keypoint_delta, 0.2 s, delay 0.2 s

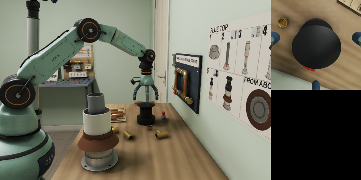R 60 292 1030, -1 100 0, -2 0 100, 136, tips 0 -76 147, 66 38 146, -66 38 147. Base. Camera 429, 0 22 98, 100 1 0

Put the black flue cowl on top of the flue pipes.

R499545501500499514501499486t500505500i492496501m506496500 B500500500
